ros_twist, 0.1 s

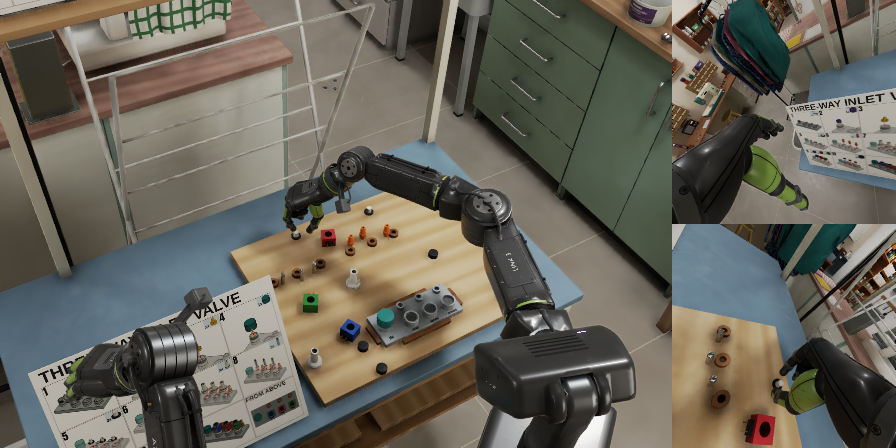R 616 -476 69, 4 2 -100, 94 34 4, 10, tips 15 29 124, 15 65 125, 7 43 74, -10 40 66, -21 39 59. L 567 163 371, 0 0 -100, -100 0 0, 96, tips 15 12 123, 21 -106 124, 4 -106 125, -13 -107 122, -28 -104 102. Base. Camera 112 527 1287, 26 -63 -73, -91 -42 3

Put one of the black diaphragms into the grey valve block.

right_twist: {linear: {x: 0.040, y: -0.023, z: -0.032}, angular: {x: 0.00, y: 0.00, z: 0.00}}
right_gripper: {position: 0.011}
right_thumb: {thumb_x: 0.000, thumb_y: 0.000, thumb_z: 0.000}
right_index: {index_x: 0.000, index_y: 0.000, index_z: 0.000}
right_middle: {middle_x: 0.000, middle_y: 0.000, middle_z: 0.000}
right_ring: {ring_x: 0.000, ring_y: 0.000, ring_z: 0.000}
right_little: {little_x: 0.000, little_y: 0.000, little_z: 0.000}
left_twist: {linear: {x: 0.000, y: 0.000, z: 0.000}, angular: {x: 0.00, y: 0.00, z: 0.00}}
left_gripper: {position: 0.096}
left_thumb: {thumb_x: 0.000, thumb_y: 0.000, thumb_z: 0.000}
left_index: {index_x: 0.000, index_y: 0.000, index_z: 0.000}
left_middle: {middle_x: 0.000, middle_y: 0.000, middle_z: 0.000}
left_ring: {ring_x: 0.000, ring_y: 0.000, ring_z: 0.000}
left_little: {little_x: 0.000, little_y: 0.000, little_z: 0.000}
cmd_vel: {linear: {x: 0.000, y: 0.000}, angular: {z: 0.00}}
